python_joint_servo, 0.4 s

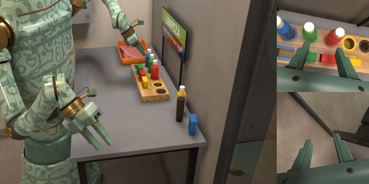R joints 24 12 11 123 150 127 43, 511 -332 214, 64 0 -77, 77 -1 64, 41. L joints 48 95 -69 142 55 -80 -65, 366 418 183, 52 26 -81, 46 -89 1, 51. Torso joints 348. Base. Camera 825 -864 763, -30 80 -52, 94 35 0
right.servo_j([0.411, 0.211, 0.190, 2.147, 2.624, 2.217, 0.746])
right.gripper.move(0.041)
left.servo_j([0.841, 1.662, -1.198, 2.480, 0.964, -1.388, -1.127])
left.gripper.move(0.051)
torso.move(0.348)
base.move(0.000, 0.000, 0.000)

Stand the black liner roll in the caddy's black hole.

left.servo_j([0.901, 1.323, -1.126, 2.445, 1.123, -1.729, -1.095])
left.gripper.move(0.048)
